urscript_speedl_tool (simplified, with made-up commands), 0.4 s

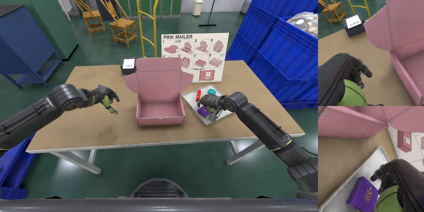R 259 568 415, 19 97 16, -63 0 78, 48, tips 15 3 125, 15 89 126, 6 43 74, -10 41 66, -21 39 59. L -200 458 359, 34 94 2, 6 0 -100, 37, tips 15 -11 124, 15 -83 125, 6 -44 75, -10 -40 66, -22 -39 59. Base. Head 0 52. Camera 1394, 0 79 61, 100 0 0

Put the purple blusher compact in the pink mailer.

right: speedl(in_tool([0.003, 0.001, 0.007, 0.00, 0.00, 0.00]), a=5)
right: rq_move(123)
right: set_thumb([0.000, -0.009, -0.001])
right: set_index([0.000, 0.013, -0.001])
right: set_middle([0.000, 0.001, 0.005])
right: set_ring([0.000, -0.002, 0.004])
right: set_little([0.000, 0.000, 0.005])
left: speedl(in_tool([0.000, 0.000, 0.000, 0.00, 0.00, 0.00]), a=5)
left: rq_move(156)
left: set_thumb([0.000, 0.000, 0.000])
left: set_index([0.000, 0.000, 0.000])
left: set_middle([0.000, 0.000, 0.000])
left: set_ring([0.000, 0.000, 0.000])
left: set_little([0.000, 0.000, 0.000])
set_base([0.000, 0.000, 0.000])
set_head([0.00, 0.00])
